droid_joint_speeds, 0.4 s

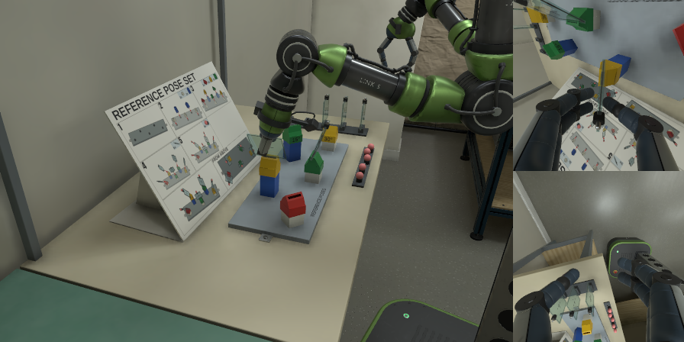R joints 41 -4 119 30 -90 142, 397 -412 181, -4 9 -99, -99 -10 3, 54, tips 0 -36 145, 12 35 146, -12 35 146. L joints 29 -12 122 -2 -92 -93, 431 316 164, 47 -45 -76, -18 80 -58, 12, tips 0 14 144, 12 -14 146, -12 -14 146. Torso joints 769. Base. Camera -49 1041 550, 51 -72 -47, -82 -57 0

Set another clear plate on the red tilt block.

[0.00, 0.00, 0.00, 0.00, 0.00, 0.00, 0.57, 0.000, 0.000, 0.000, 0.000, 0.000, 0.000, 0.000, 0.000, 0.000, 0.03, 0.01, 0.03, 0.01, -0.04, -0.03, 0.82, 0.000, 0.003, 0.001, 0.000, 0.000, 0.000, 0.000, 0.000, 0.000, 0.000, 0.000, 0.000, 0.000]
